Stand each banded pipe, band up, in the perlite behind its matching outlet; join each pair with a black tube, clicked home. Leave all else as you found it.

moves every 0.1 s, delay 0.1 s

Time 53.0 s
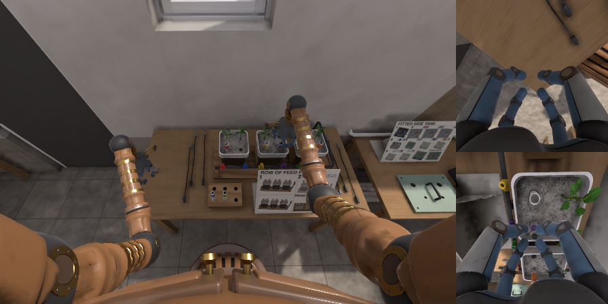C558 R574716404500600500571500571035t500473678i526500678m499527678r474499678e581658300 L392730359500600500600500500040t500530679i530500679m500470679r470500679e431673264 E500557

R460490471502501499500
R455496468503501499500t500499500
R454498468504501500500m500501500
R454499468504500502500
R454500468504500502500
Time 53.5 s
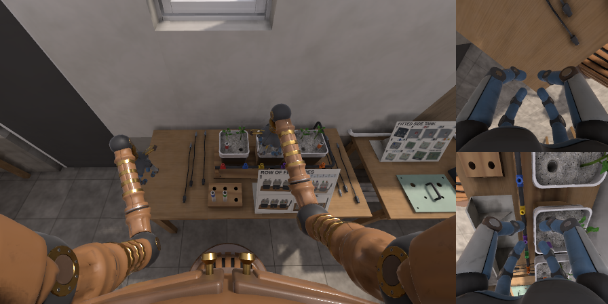C558 R552712389501600507572494569050t500465679i534500679m500535679r465499679e574667286 L392730360500600500600500500040t500530679i530500679m500470679r470500679e432673264 E500557

R455500468503500503500
R456500467502499503500
R457503468501498503500
R456506469499498503500
R456508469498499503500
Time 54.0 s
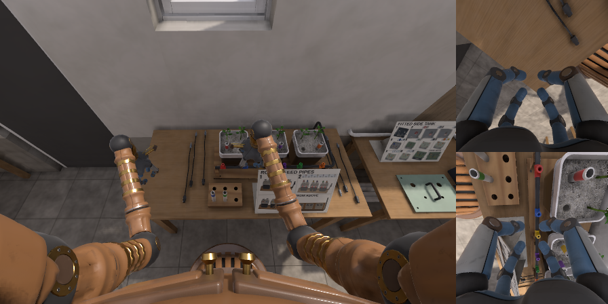C558 R527713372495599512571495570050t500465679i534500679m500535679r465499679e564673270 L392730360500600500600500500040t500530679i530500679m500470679r470500679e432673264 E500557

R456510469497499503500
R457510469496499501500
R457510469496499500500
R457511469496499499500
R457511469496500498500
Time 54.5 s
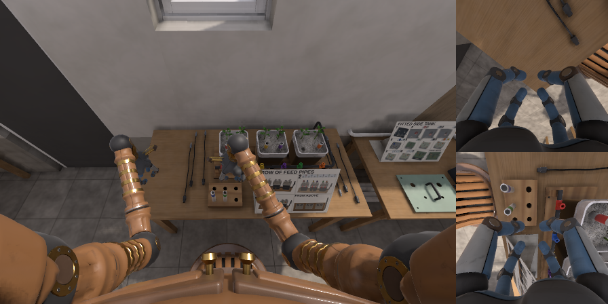C558 R503718355494600506570500571050t500465679i534500679m500535679r465499679e559674264 L392730360500600500600500500040t500530679i530500679m500470679r470500679e432673265 E500557

R457511470496500497500
R460512472497500497500
R468518477498501498500e496498510
R479521484499501499500
R491518492
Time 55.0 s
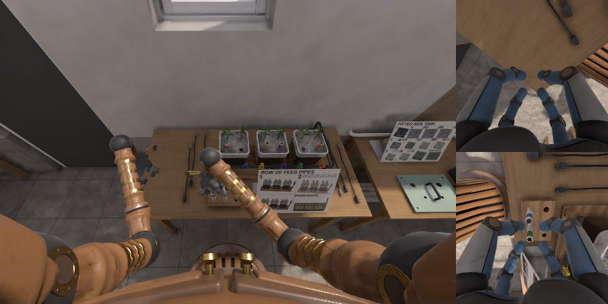C558 R482727341500600501571499571050t500465679i534500679m500535679r465499679e555673267 L392730360500600500600500500040t500530679i530500679m500470679r470500679e432673265 E500557

R498512497
hold
hold
R501499499
hold
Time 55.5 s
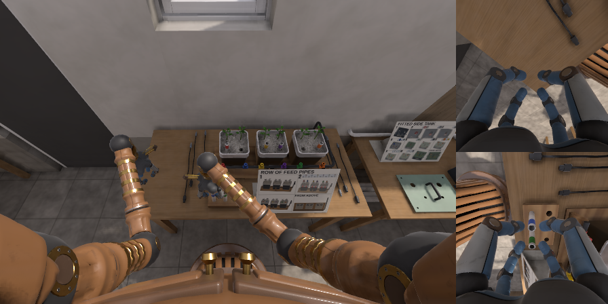C558 R480731340500600500571500571050t500465679i534500679m500535679r465499679e555673267 L392730360500600500600500500040t500530679i530500679m500470679r470500679e432673265 E500557

hold
hold
R502500499
hold
R502499499
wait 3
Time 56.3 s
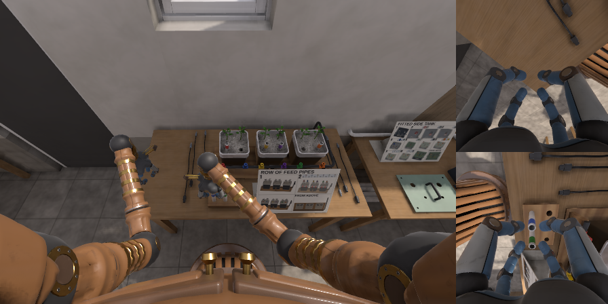C558 R481731340500600500571500571050t500465679i534500679m500535679r465499679e555673267 L392730360500600500600500500040t500530679i530500679m500470679r470500679e432673265 E500557

R501505500t500505500i494500500m500495500r506501500
R501512499t500511500i489500500m500489500r512501500
R501517499500499500500t500512500i488500500m500488500r513500500
R500519499t500512500i487500500m500488500r513500500
R501519499500500500500t500511500i488500500m500487500r512500500
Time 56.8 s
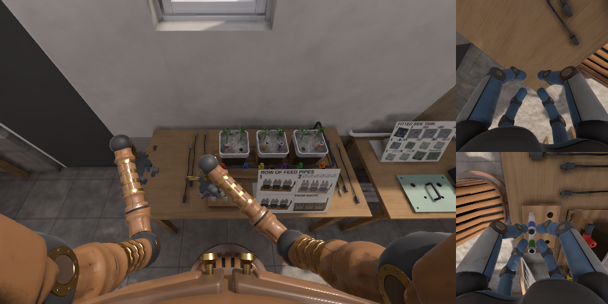C558 R481737340500600500570500571029t500476679i524500679m500525679r476500680e555673266 L392730360500600500600500500040t500530679i530500679m500470679r470500679e432673265 E500557

R501518499t500507497i489500495m500490495r511500495
R501515499t500502500i498500499m500498499r503500499
R501511498t500509495i485500492m500486492r515500492
Rt500519489i472500483m500474485r528500483
Rt500528481i460500470m500462472r540500470
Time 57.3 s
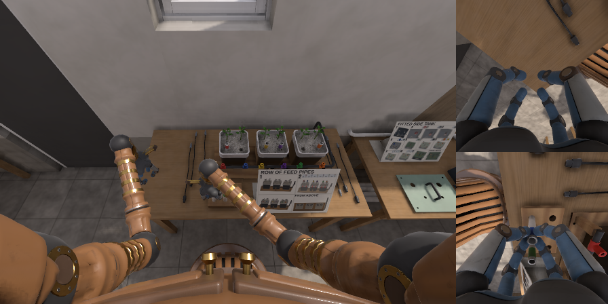C558 R481745340500600500570500571015t500483679i517500679m500518678r483500679e555673267 L392730360500600500600500500040t500530679i530500679m500470679r470500679e432673265 E500557

hold
R501501499
R501500499m500463473
R501499499
R501497499
R501493499
R502484499
R503475501
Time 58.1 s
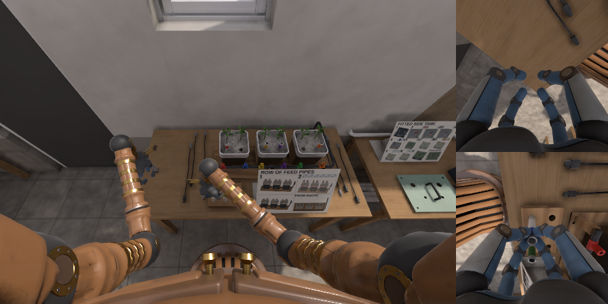C558 R481743340500600500570500571014t500484678i517500678m500517678r483500678e555673266 L392730360500600500600500500040t500530679i530500679m500470679r470500679e432673264 E500557

R507469507500500499500
R512467516499499498500
R518467526498499497500
R522467533498498497500
R525467536500498498500
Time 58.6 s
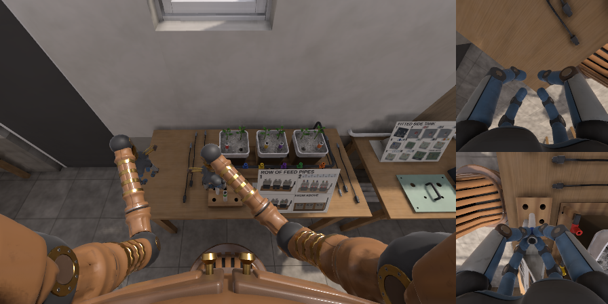C558 R487726349503600499569499572014t500484678i517500678m500517678r483500678e555672272 L392730360500600500600500500040t500530679i530500679m500470679r470500679e432673265 E500557

R526467536503499500500e510492526
R526467534506500503500
R527467534508501505500
R527468534508502507500
R528469535507502507500
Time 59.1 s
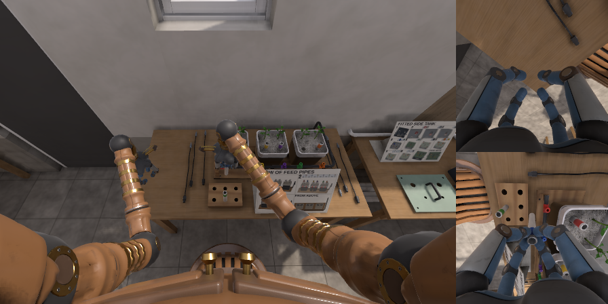C558 R500708369498600508569496572014t500484678i517500678m500517678r483500678e560669282 L392730360500600500600500500040t500530679i530500679m500470679r470500679e432673264 E500557

R528470536
R527471537499501501500
R525476540495501498500
R524483542492500495500
R520494542492500495500e506466552
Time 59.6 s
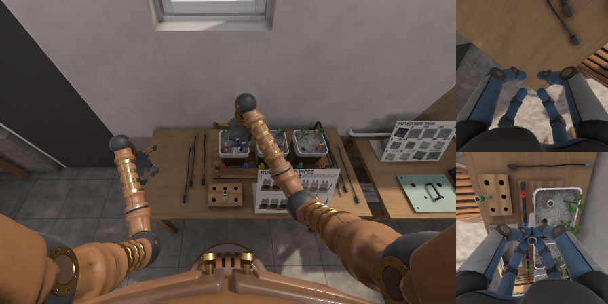C558 R514694390495600507571498571014t500484678i517500678m500517678r483500678e565662297 L392730360500600500600500500040t500530679i530500679m500470679r470500679e431673264 E500557

R517503539494500496500
R512510527t500528481m500464474r539499471
R506513514
R502511505
R501506501
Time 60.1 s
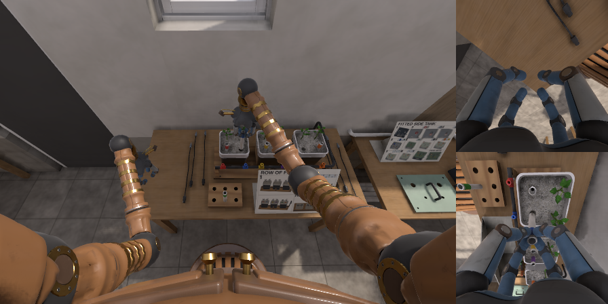C558 R520698405500600499570500571014t500484678i517500678m500517678r484500678e566650314 L392730359500600500600500500040t500530679i530500679m500470679r470500679e432673263 E500557

hold
hold
hold
R500504499
R500509499
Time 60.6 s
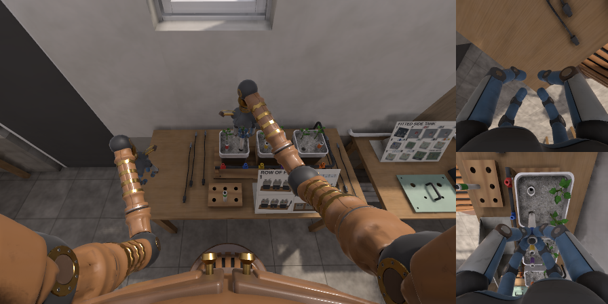C558 R520699406500600500570500571014t500484678i517500678m500517678r484500678e566650314 L392730360500600500600500500040t500530679i530500679m500470679r470500679e432673264 E500557

R500517498
R500524498
R501532498
R501537499
R501537499
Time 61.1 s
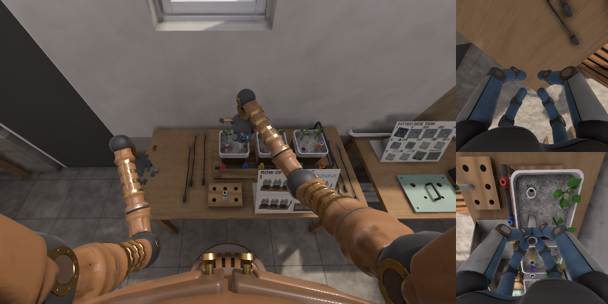C558 R520713406500600500570500571014t500484678i517500678m500517678r484500678e565652312 L392730360500600500600500500040t500530679i530500679m500470679r470500679e432673264 E500557

R501532499
R501522499
R501513498
hold
R501503498
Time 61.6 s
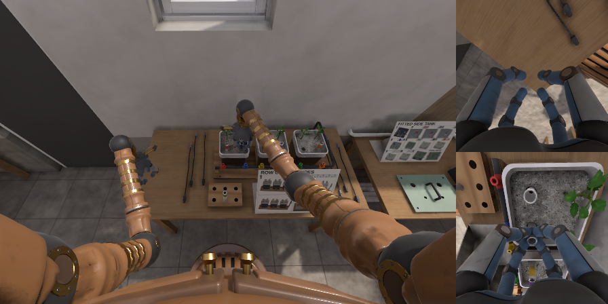C558 R520725406500600500570500571014t500484678i517500678m500517678r484500678e564653311 L392730360500600500600500500040t500530679i530500679m500470679r470500679e432673264 E500557

hold
hold
Rt500515491i479499487m500480489r522499487
R501502498t500501500i499500500m500499500r501500500
R501500498t500499500i501500500m500501500r499500500
R501497498t500499500i501500500m500501500r499500500
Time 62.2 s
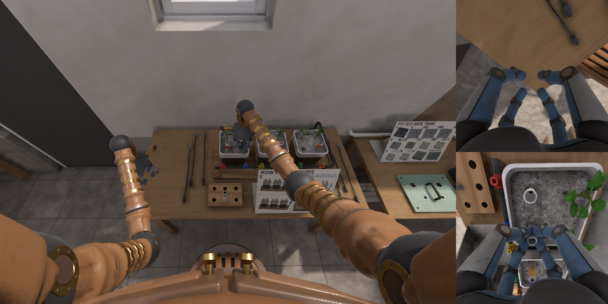C558 R520725406500600500570500571015t500483678i517500679m500518678r483500679e564653311 L392730360500600500600500500040t500530679i530500679m500470679r470500679e432673264 E500557

R501489498t500498499i501500499m500501499r499500499e504497504
R500480496t500498499i502500499m500502499r498500499
R498477487t500491499i509500499m500509499r491500499
R496481474499500500500t500486500i515500500m500515500r484500500
R493491461499499501500t500487501m500513501
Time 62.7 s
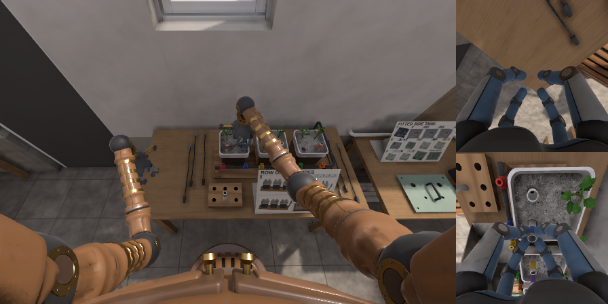C558 R519718403500600501570500571024t500478678i521500678m500522678r479500678e565654309 L392730359500600500600500500040t500530679i530500679m500470679r470500679e432673263 E500557

R489500451499499502500r491500501
R488505446500500502500
R488505446503500502500
R487506446505500502500
R485507445505500502500
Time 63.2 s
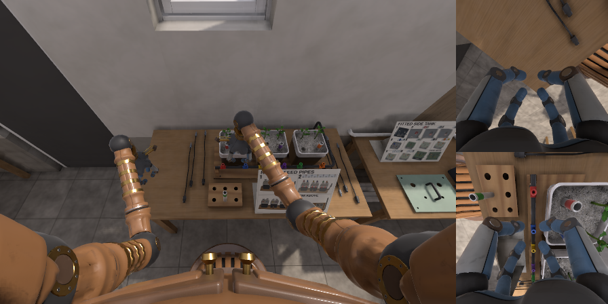C558 R513717379496600503570500572049t500465679i535500679m500534678r465500679e564667286 L392730360500600500600500500040t500530679i530500679m500470679r470500679e432673264 E500557

R483508445503500500500
R483508447
R480510451498501497500
R477513455495501496500
R479519465494500497500
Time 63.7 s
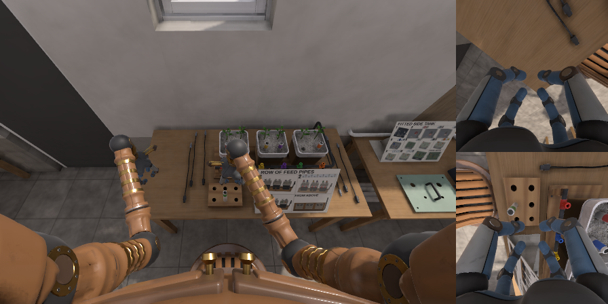C558 R504721351496600507570497571049t500465679i535500679m500534678r465500679e558675258 L392730360500600500600500500040t500530679i530500679m500470679r470500679e432673265 E500557

R485523477495500498500
R492519487496500499500
R498512494
R501506498
hold
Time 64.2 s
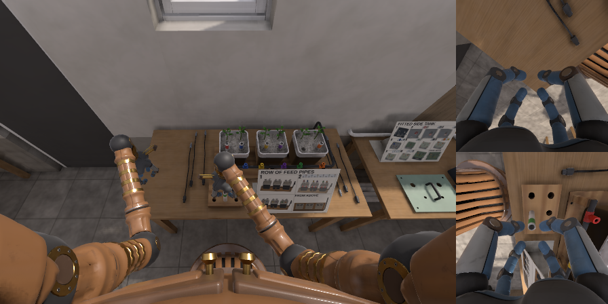C558 R497731340500600500570500571049t500465679i535500679m500534678r465500679e556675255 L392730360500600500600500500040t500530679i530500679m500470679r470500679e432673265 E500557

hold
hold
R501505499t500506500i495500500m500495500r506500500
R501511499t500511500i489500500m500490500r511500500
R500516499501500500500t500512500i489500500m500489500r513500500
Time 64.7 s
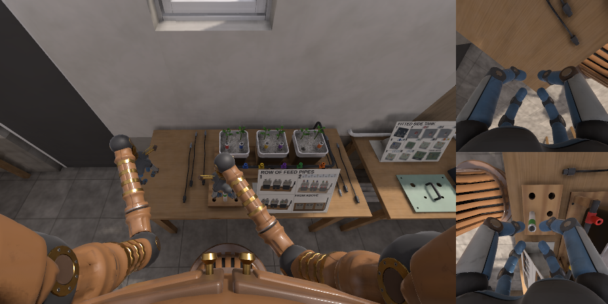C558 R497733340500600500570500571044t500468679i533500679m500532679r467500679e556675255 L392730360500600500600500500040t500530679i530500679m500470679r470500679e432673265 E500557

R500519499t500512500i488500500m500488500r513500500
R501520499t500511500i488500500m500488500r512500499
R501518499t500506500i495500500m500495500r507500499
R501514499i494500499m500497499r505500499
R501510499t500506496i491500495m500490495r509500495
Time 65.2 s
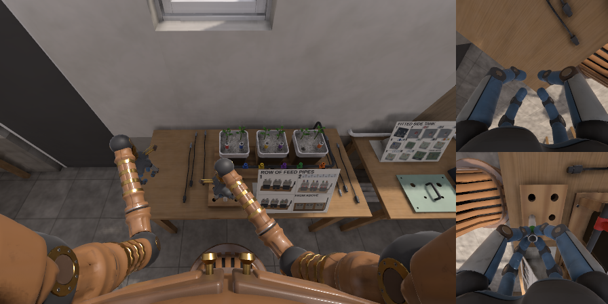C558 R497743340500600500570500571018t500483680i519500680m500520680r482500680e556675254 L392730360500600500600500500040t500530679i530500679m500470679r470500679e432673265 E500557

R501506499t500516491i478500487m500477487r522500487
Rt500523485i468500478m500467478r532500478
R501501499i468500478r532500478
R501500499m500468478r532500478
Rt500523485i468500477m500467477r532500477
R501499499i467500476m500466476r533500476
R501496499
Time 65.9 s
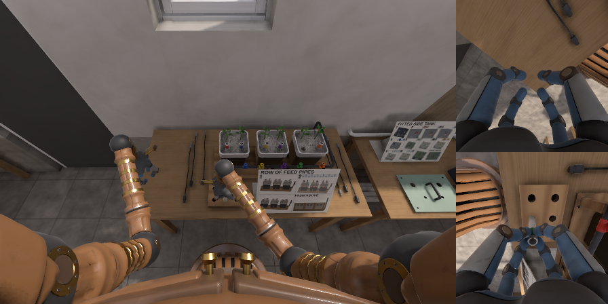C558 R497745340500600501570500571014t500485678i517500678m500518679r484500678e556675254 L392730360500600500600500500040t500530679i530500679m500470679r470500679e432673265 E500557

R501493499i466500476r534500476
R502484499t500524484m500465475
R503475501
R507468507
R512466514
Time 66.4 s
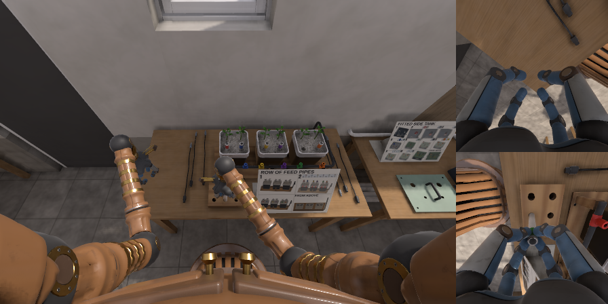C558 R497737340500600501570500571014t500485678i517500678m500518679r484500678e556675253 L392730360500600500600500500040t500530679i530500679m500470679r470500679e432673265 E500557

R520465523
R525466530500500501500
R528466533501499502500e512495528
R529466533503500502500e513495526
R529466532505500502500
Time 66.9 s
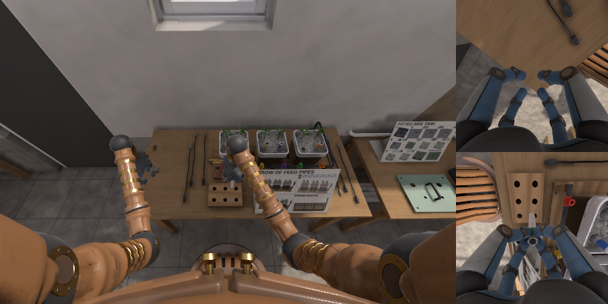C558 R509718355498600503570500571014t500485678i517500678m500518679r484500678e559674264 L392730360500600500600500500040t500530679i530500679m500470679r470500679e432673264 E500557

R528466531506500502500
R529465532508500502500
R528466531509500503500
R530468530510500502500
R532471528511500502500
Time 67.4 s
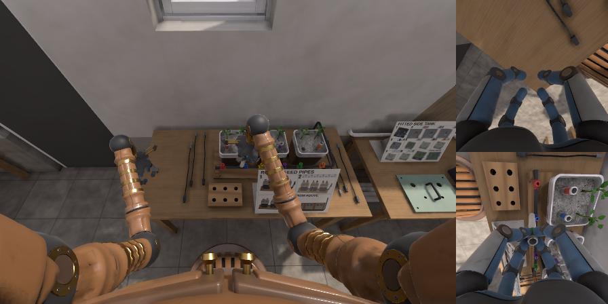C558 R524699374493598516570493571014t500485678i517500678m500518679r484500678e565672273 L392730360500600500600500500040t500530679i530500679m500470679r470500679e432673264 E500557

R539479521511500501500
R545488513510501501500
R551495508509501500500
R554498505507500499500
R555499504504500499500
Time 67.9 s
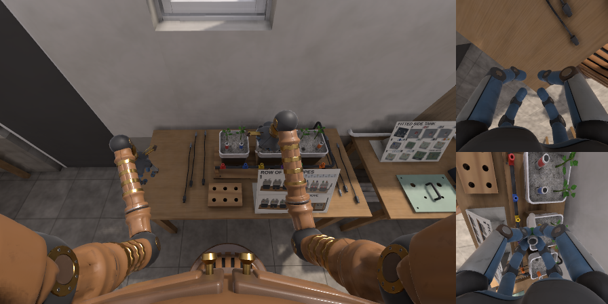C558 R547692384491594533571482569014t500485678i517500678m500518679r484500678e568673269 L392730360500600500600500500040t500530679i530500679m500470679r470500679e432673264 E500557

R554500504501501499500
R554500505498501498500
R554500506495501497500e524493520
R555499506491501497500
R555499505489501497500
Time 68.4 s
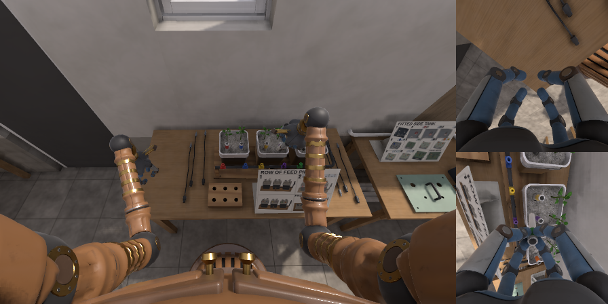C558 R577692387494595530571482569014t500485678i517500678m500518679r484500678e574672271 L392730360500600500600500500040t500530679i530500679m500470679r470500679e431673264 E500557

R554498506488500497500
R553498507487500498500
R548499513488500498500
R542500520489500498500
R531502530491500498500
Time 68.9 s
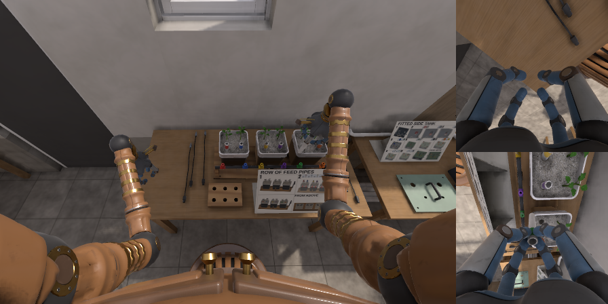C558 R605692392498600508570496571014t500485678i517500678m500518679r484500678e590662288 L392730360500600500600500500040t500530679i530500679m500470679r470500679e431673264 E500557

R521505536495500498500
R512510529498500499500
R506513518
R501511508e503495505
R499506502
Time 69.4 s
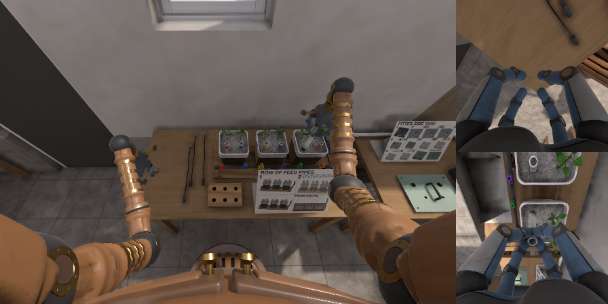C558 R614698406499600499570501571014t500485678i517500678m500518679r484500678e598649305 L392730359500600500600500500040t500530679i530500679m500470679r470500679e431673263 E500557

R499503499
Ri467501476m499465475
hold
hold
R499499499
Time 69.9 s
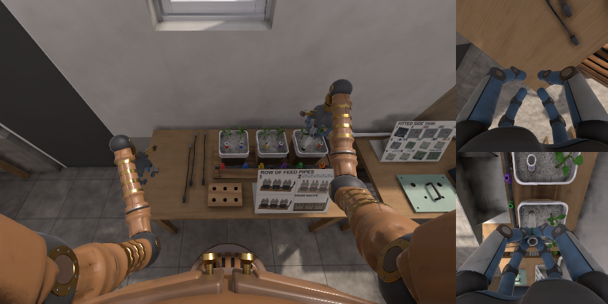C558 R614699407500600500570500571014t500485678i517500678m500518679r484500678e599649305 L391730360500600500600500500040t500530679i530500679m500470679r470500679e431673264 E500557

hold
R498498498
hold
R498499499
hold
hold
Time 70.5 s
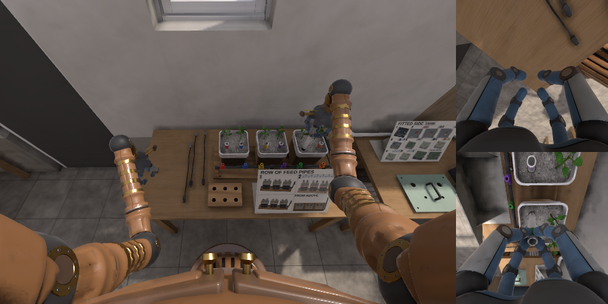C558 R613699407500600500570500571014t500485678i517500678m500518679r484500678e598649305 L392730360500600500600500500040t500530679i530500679m500470679r470500679e431673264 E500557

R500503499
R500508498m500464474
R499516498
R499523499
R500532499
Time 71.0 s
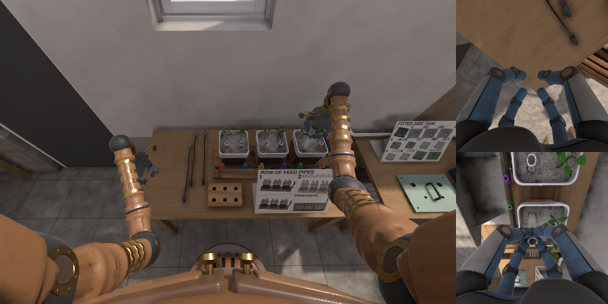C558 R613703407500600500570500571014t500485678i517500678m500518679r484500678e598650304 L392730360500600500600500500040t500530679i530500679m500470679r470500679e431673264 E500557

R500538499
R499537498
R499532498
R500521498
R500511498
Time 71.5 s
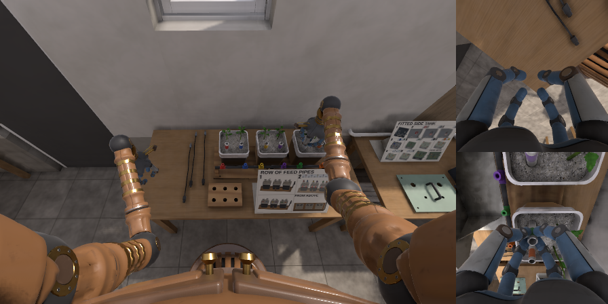C558 R613722407499600500570500571014t500485678i517500678m500518679r484500678e595652303 L391730360500600500600500500040t500530679i530500679m500470679r470500679e431673264 E500557

R500504499
hold
hold
hold
R499500499t500518488i474500483m500472481r527500482 L496498490501498499500
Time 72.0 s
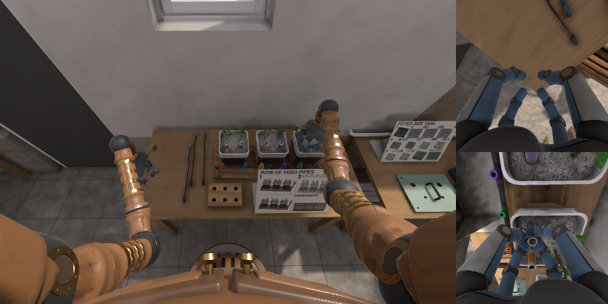C558 R614725407500600501570500571014t500485678i517500678m500518678r484500678e595652304 L392730360500600500600500500040t500530679i530500679m500470679r470500679e431673264 E500557

R499499498t500506497i490500495m500490495r510500495 L491497479502496499500
R500496498t500499500i501500500m500501500r499500500 L488496474502495498500
R500491498t500499500m500501500r499500500 L488496473502495497500
R499481498t500499499i501500499m500501499r499500499 L488496474502496497500
R498474496500498500500t500498499i501500499m500501499r498500499 L488497474502496498500
